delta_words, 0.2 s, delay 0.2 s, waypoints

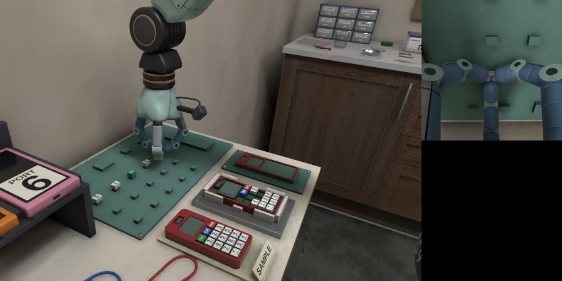R -86 334 566, 0 100 0, -84 0 -54, 9, tips 0 -13 132, 10 6 132, -11 6 132. Base. Camera 345, 3 46 89, 100 -6 0

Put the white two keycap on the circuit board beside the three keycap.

R right 16 up 17 near 13 tipaway 0 close 9t500503498i497497498m505497497 B500500500
